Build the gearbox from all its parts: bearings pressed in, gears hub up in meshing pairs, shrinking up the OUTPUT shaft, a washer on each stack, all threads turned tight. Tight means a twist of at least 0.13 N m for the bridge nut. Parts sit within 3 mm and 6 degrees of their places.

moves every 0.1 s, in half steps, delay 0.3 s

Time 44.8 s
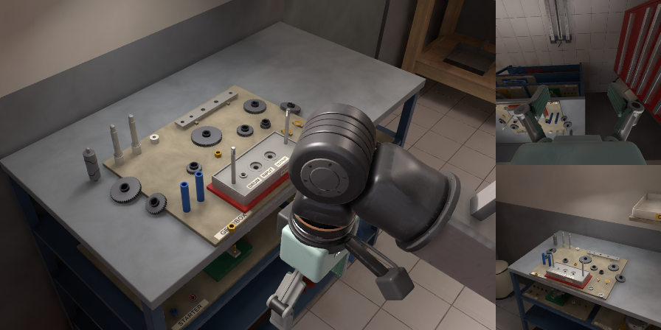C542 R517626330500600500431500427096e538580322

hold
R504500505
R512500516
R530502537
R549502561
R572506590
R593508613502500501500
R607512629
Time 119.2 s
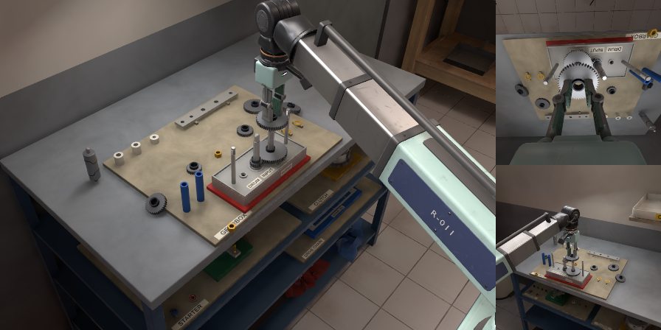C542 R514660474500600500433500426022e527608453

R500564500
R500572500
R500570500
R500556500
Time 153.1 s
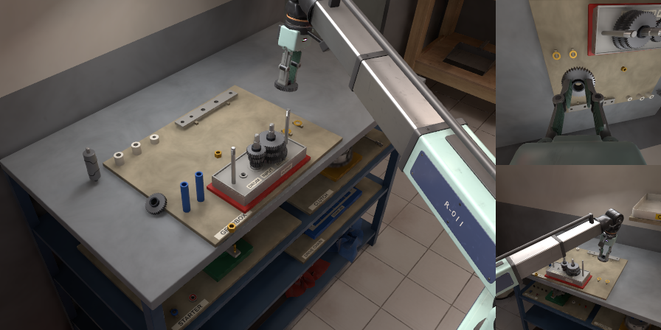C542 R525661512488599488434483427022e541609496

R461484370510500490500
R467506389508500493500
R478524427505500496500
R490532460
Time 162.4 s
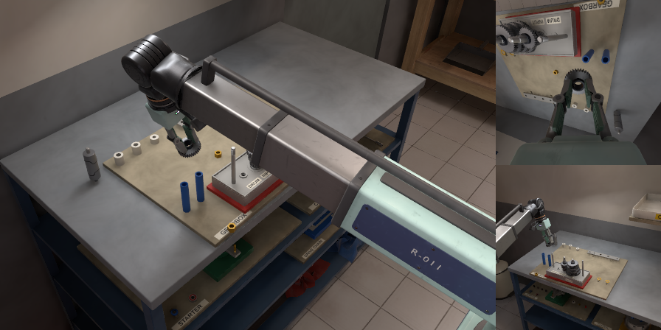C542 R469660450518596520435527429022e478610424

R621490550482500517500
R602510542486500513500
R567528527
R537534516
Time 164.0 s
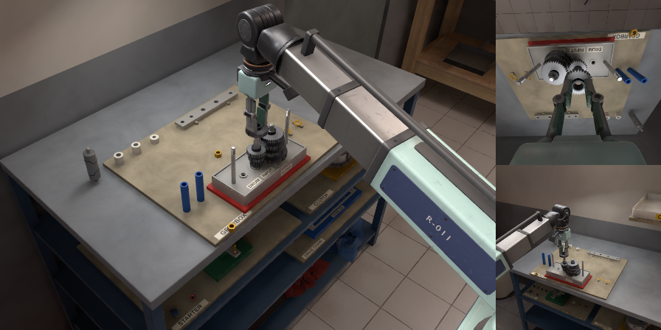C542 R505659464500600500433500426022e519608444

R500532500
R500540500
R500546500
R500540500
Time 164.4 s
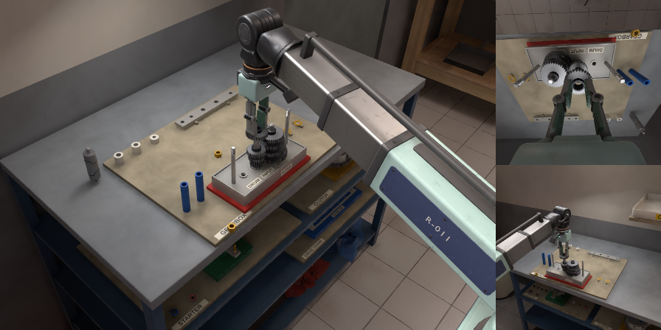C542 R505662464500600499433499426022e519610445

R500530500
hold
R500508500
hold
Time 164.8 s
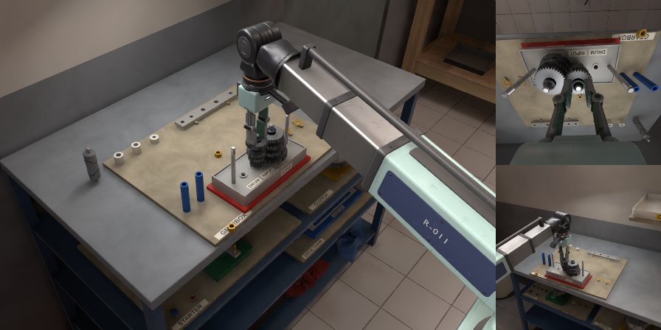C542 R505669464500600499433499426022e519616445

hold
hold
R500500500500498500514
hold
hold
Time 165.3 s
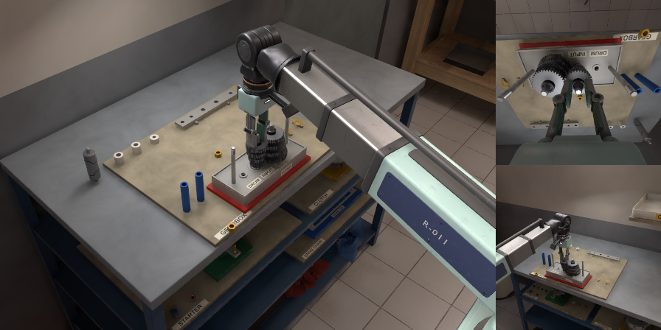C542 R505671464500600499433499426022e520617445

hold
R500498500
R500490500
R502476501
R503450506
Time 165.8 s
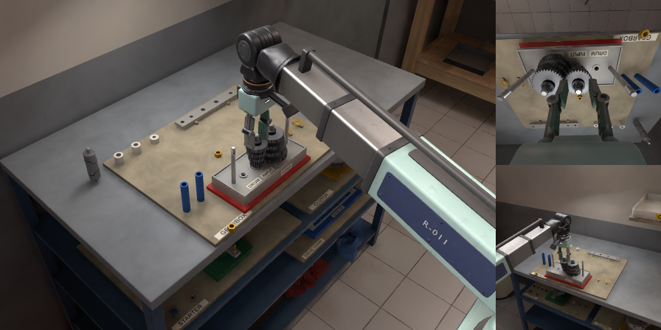C542 R505671464500600499433499426036e519617445

R510428519500500500503
R524428547500502500503
R541442579500502500503
R553474604
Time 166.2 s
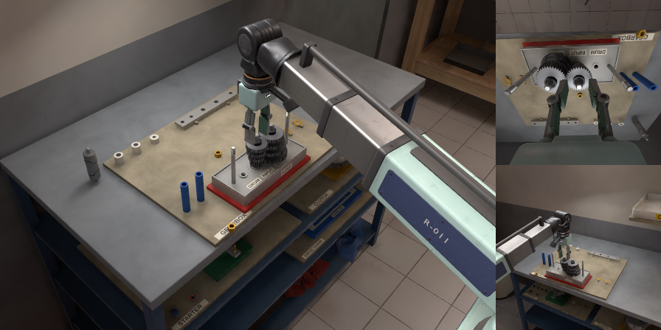C542 R505666465500600499433500426036e520615445

R560500619
R563524623
R563538623
R561556615
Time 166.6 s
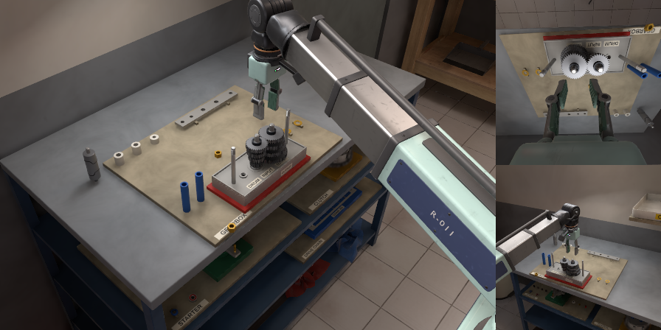C542 R512657477500600499433499426039e524606455

R555572605502500501500
R545596588
R537610570
R524614547
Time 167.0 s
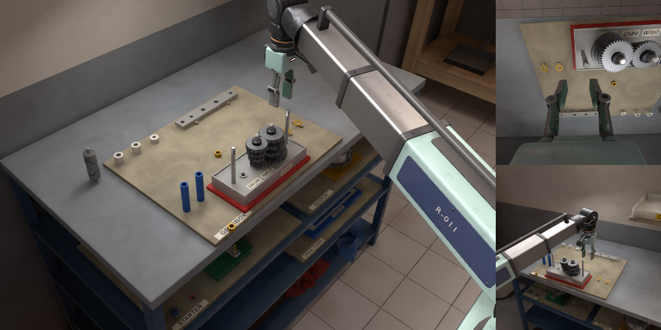C542 R521664497500600499433499426039e531610473

R514608528
R507584513
R502560505
R502534501
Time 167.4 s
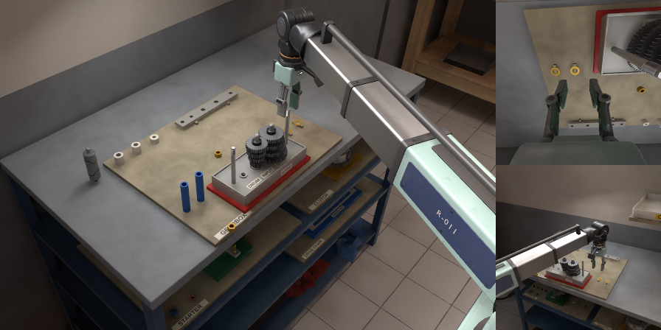C542 R527681508499600499433499426039e537624485

hold
hold
hold
hold
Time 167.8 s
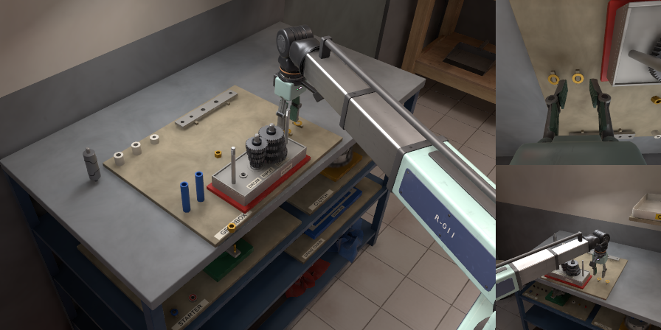C542 R528691509499600500433499426039e538634486

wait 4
R499512502
R499524502
R499534502
R497534501
R497526501
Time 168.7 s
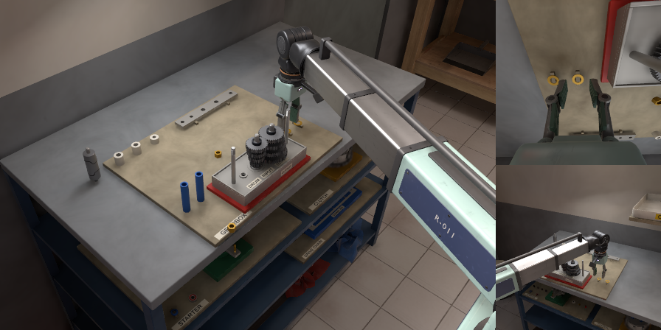C542 R528691509499600500433499426039e538635486

hold
R500506500
hold
R500500500500500500474
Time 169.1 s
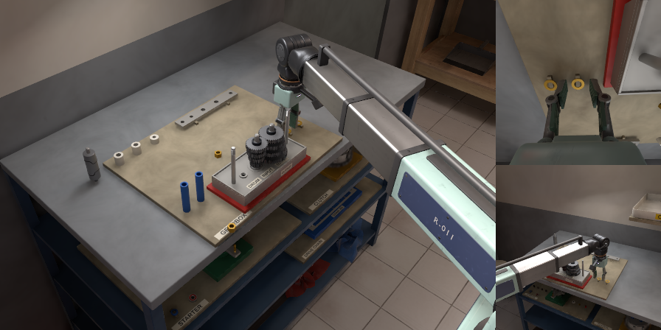C542 R527696509499600500433499426039e537640486

hold
R500500500
hold
hold
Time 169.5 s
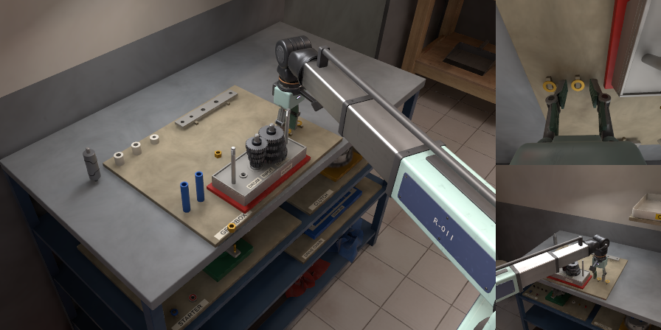C542 R527697509499600500433499426039e537640486

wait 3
R500488500
R500474500
R500444500
R500418500
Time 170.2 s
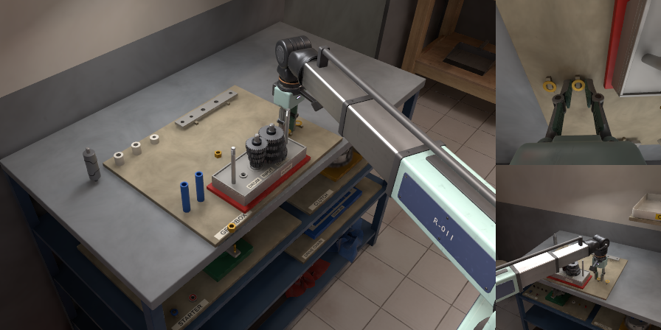C542 R527697509499600500433499426023e537640486

R499388497
R497372489
R489366469
R480372448
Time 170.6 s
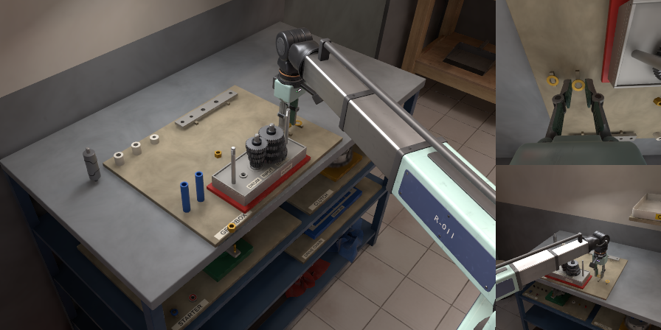C542 R527690509499600500433499426023e537634486

R469392419
R460416397
R454438379
R451458373
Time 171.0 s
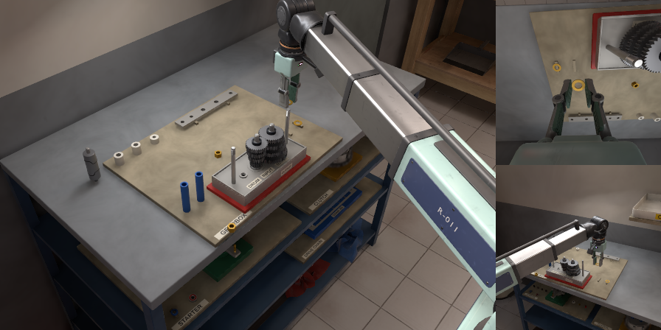C542 R526669505499600500433499426023e536616483

R455486385
R464514403
R476532435
R485536465
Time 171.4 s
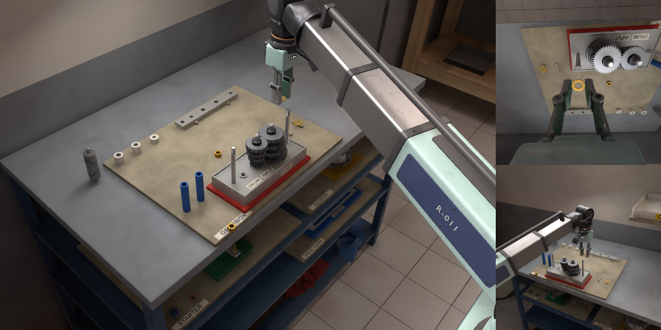C542 R519657488499600500433500426023e531606466

R494526485
hold
hold
hold
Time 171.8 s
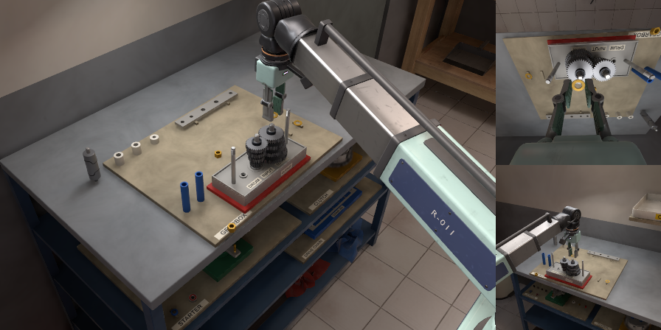C542 R514660475499600500433500426023e527609454

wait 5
R500510500
R500520500
R500528500
R500530500
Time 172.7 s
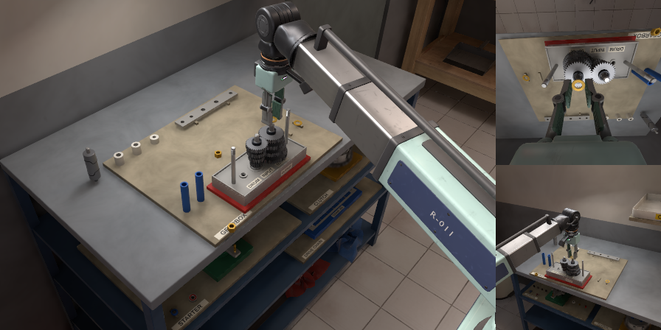C542 R514662474499600500433499426023e527610454

R500528500
R500526500
R500518500
hold
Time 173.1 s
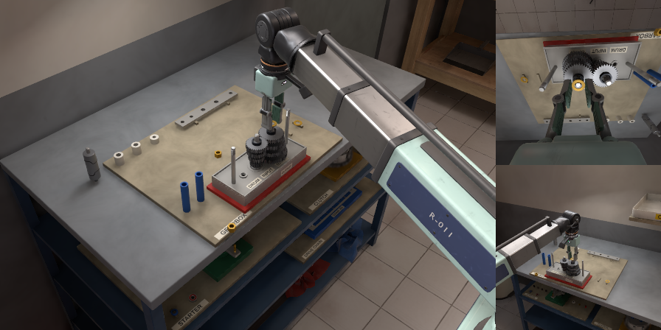C542 R514666474499600500433499426023e527613454

hold
hold
hold
R500500500500500500513
